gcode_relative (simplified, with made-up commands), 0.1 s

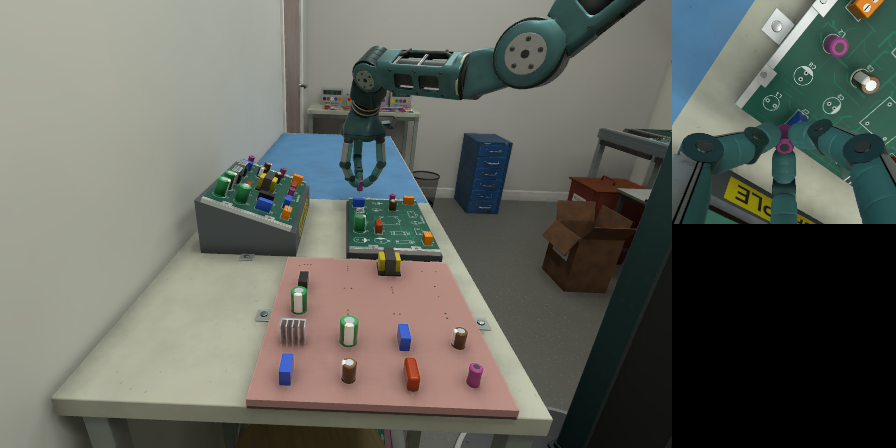R 305 -493 853, 0 1 -100, 26 96 1, 9, tips 0 -12 152, 11 6 152, -12 7 152. Base. Camera 696 234 1100, -38 -83 -40, -91 41 3

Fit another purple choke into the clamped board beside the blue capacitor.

G91 G1 X-2.0 Y-4.4 Z-6.8 A0.0 B0.0 C0.0 S0.0
